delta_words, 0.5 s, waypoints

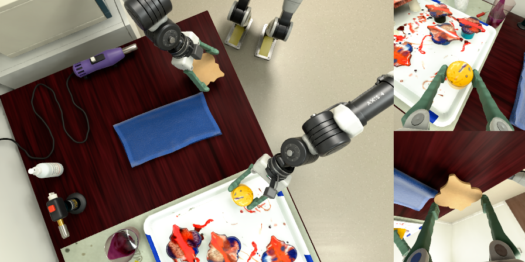R 25 932 293, 49 86 -13, 25 0 97, 111. L 128 925 -105, -49 70 -52, -73 0 69, 62. Camera 1000, -1 99 10, 100 1 0

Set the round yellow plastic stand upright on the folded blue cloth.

R left 80 up 18 away 20 cw 15 close 6 L left 128 down 1 away 143 cw 6 close 2
